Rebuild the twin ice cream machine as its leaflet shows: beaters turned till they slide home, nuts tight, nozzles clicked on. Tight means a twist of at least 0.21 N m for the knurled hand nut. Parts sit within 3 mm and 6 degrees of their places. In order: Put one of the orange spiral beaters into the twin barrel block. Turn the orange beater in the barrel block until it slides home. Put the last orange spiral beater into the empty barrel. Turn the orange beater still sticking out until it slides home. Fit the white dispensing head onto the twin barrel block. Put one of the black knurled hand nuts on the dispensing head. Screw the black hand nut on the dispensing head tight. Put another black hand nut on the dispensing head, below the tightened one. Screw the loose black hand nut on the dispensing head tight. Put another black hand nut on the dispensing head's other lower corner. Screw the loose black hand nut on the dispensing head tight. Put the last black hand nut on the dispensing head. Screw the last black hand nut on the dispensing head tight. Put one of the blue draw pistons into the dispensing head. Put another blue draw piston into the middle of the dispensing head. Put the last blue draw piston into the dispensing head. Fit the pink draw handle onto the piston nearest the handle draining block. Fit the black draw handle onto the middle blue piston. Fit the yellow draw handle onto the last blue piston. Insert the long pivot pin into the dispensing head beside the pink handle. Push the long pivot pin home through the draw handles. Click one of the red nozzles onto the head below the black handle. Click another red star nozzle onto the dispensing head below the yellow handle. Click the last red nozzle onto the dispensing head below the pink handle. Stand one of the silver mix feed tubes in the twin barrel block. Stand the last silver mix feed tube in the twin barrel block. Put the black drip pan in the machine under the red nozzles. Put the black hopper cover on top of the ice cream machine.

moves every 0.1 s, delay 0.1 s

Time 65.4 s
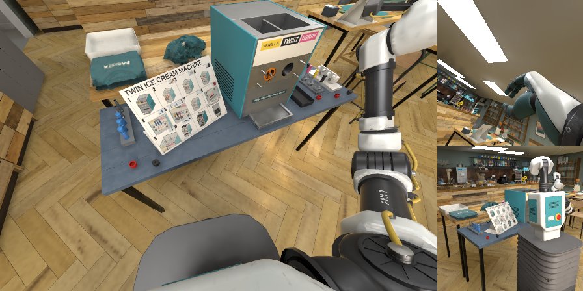C556 R617507393530517594510402515019t515530624i524564625m506564626r490540565l478539560e599580289 E488548

hold
hold
R499495498
R499488497501501500500e499492500
R499478496e497483500
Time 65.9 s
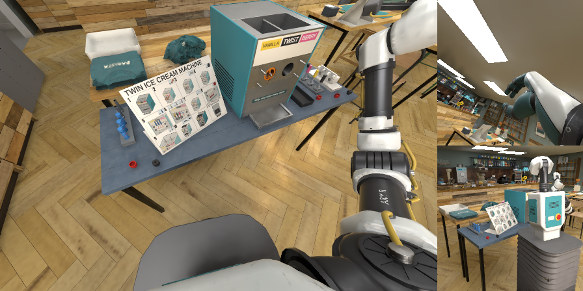C556 R617507393530517594510402515019t515530624i524564625m506564626r490540565l478539560e599580289 E488548

R499471496e495476500
R498474498e494476500
R498480500e495479500
R499489502499500500500e497487499
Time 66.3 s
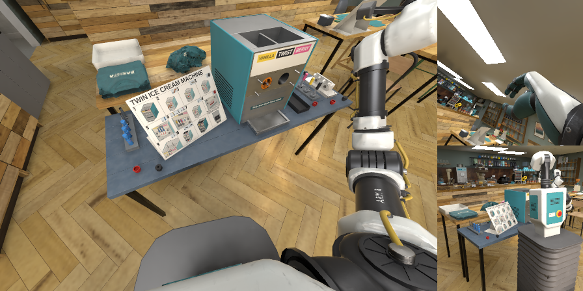C554 R616507397531516594510401514019t515530624i524564625m506564626r490540565l478539560e596580294 E488548

R499498502
hold
hold
hold
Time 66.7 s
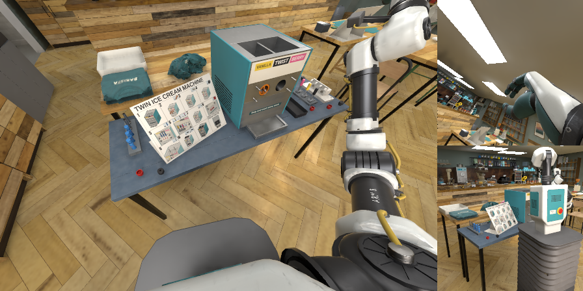C554 R616510399531517593510402515019t515530624i524564625m506564626r490540565l478539560e595582295 E488548

hold
hold
B499503500
B498508500
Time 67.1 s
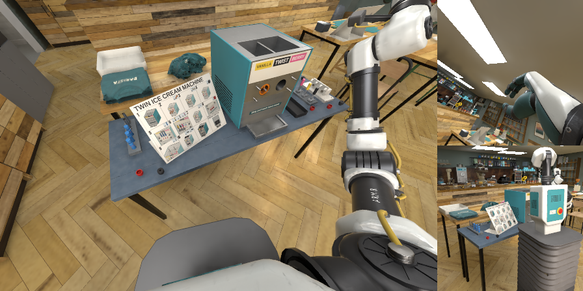C554 R616509398531517593510402515019t515530624i524564625m506564626r490540565l478539560e594582295 E488548

B497515500
B496521500
B495527500
B494533500
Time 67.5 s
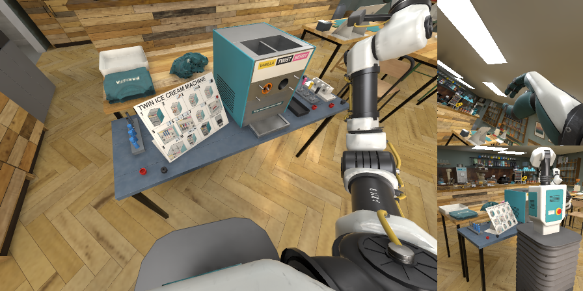C554 R615509398531517594510402515019t515530624i524564625m506564626r490540565l478539560e592582294 E488548

B493538500
B492543500
B492548499
B491553499
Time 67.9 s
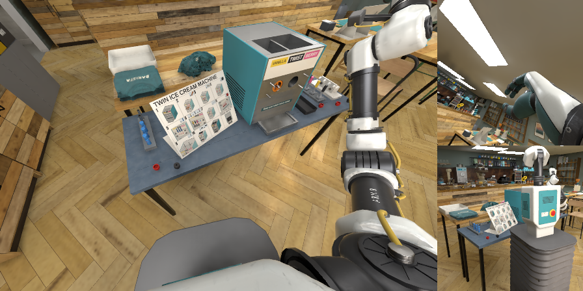C554 R615509398531517594510402515019t515530624i524564625m506564626r490540565l478539560e592582294 E488548

B490558500
B489560500
B488563500
B487567499
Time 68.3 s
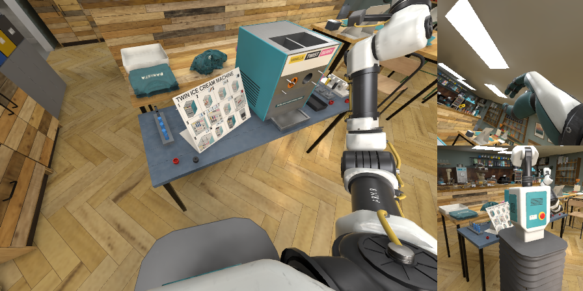C554 R615509398531517594510402515019t515530624i524564625m506564626r490540565l478539560e591582293 E488548

B487568499
B487571500
B487571500
B487571500
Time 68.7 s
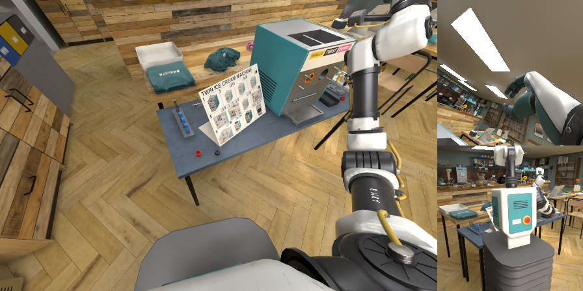C554 R616509398531517594510402515019t515530624i524564625m506564626r490540565l478539560e591582293 E488548

R500498499 B487572499
B487571499
B487570500
B487569500
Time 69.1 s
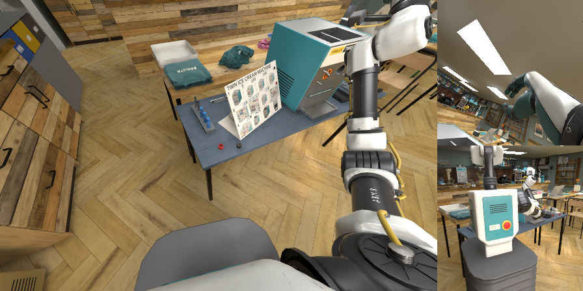C554 R616509398531517593510402515019t515530624i524564625m506564626r490540565l478539560e592582293 E488548

B488568499
B488564499
B489561500
B489557500
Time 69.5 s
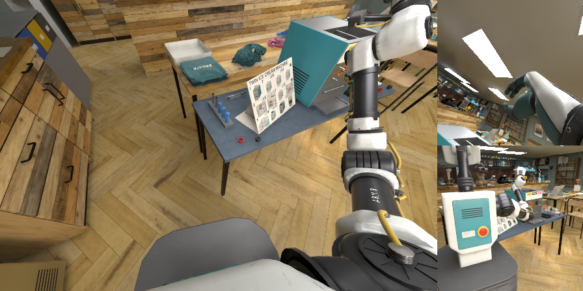C554 R616509399531517594510402515019t515530624i524564625m506564626r490540565l478539560e593582294 E488548

B490554500
B491549500
B492544500
B493539500
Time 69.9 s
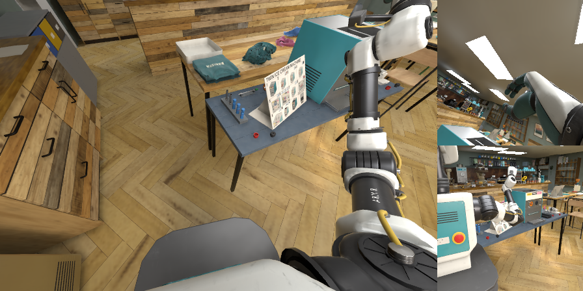C554 R616509399531517593510402515019t515530624i524564625m506564626r490540565l478539560e593582294 E488548

B494534500
B495529499
B496522499
B497516500
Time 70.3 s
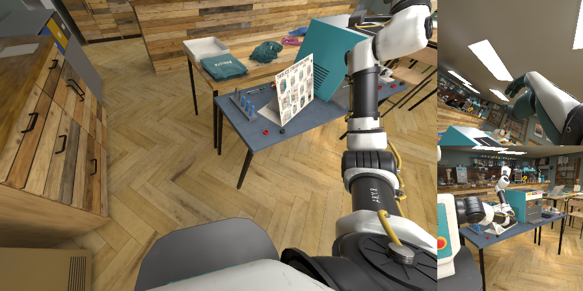C554 R616509399531517593510402515019t515530624i524564625m506564626r490540565l478539560e595582295 E488548

B498510500
hold
B501501500
B504500500
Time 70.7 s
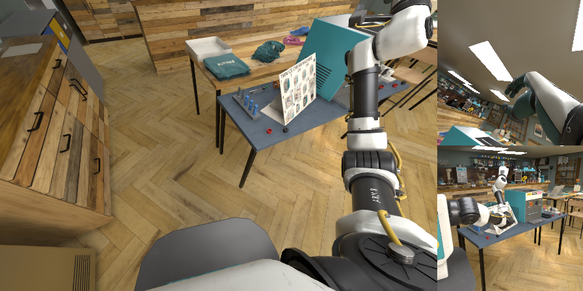C554 R616509399531517593510402515019t515530624i524564625m506564626r490540565l478539560e595582295 E488548

B507501499
B510502499
B512503499
B515503498
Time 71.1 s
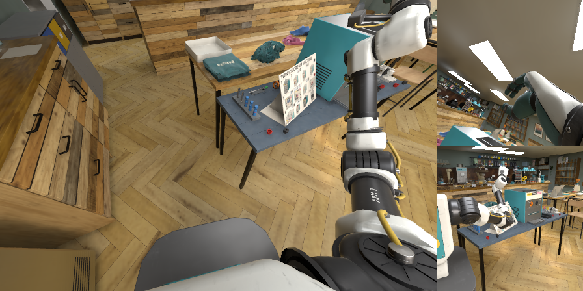C554 R616509399531517594510402515019t515530624i524564625m506564626r490540565l478539560e594582296 E488548

B518503498
B521504498
B523505498
B525505497
